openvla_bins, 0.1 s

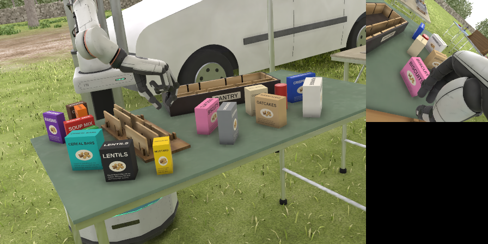R -68 -67 1242, 32 87 36, 92 -38 10, 14, tips 21 49 177, 34 84 178, 9 84 178, -14 58 94, -30 56 84. Base. Camera 491, -12 -93 -34

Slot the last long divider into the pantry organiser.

111 130 137 127 118 122 26 128 128 128 128 128 128 128 128 128 128 128 128 128 128 128 128 128 128
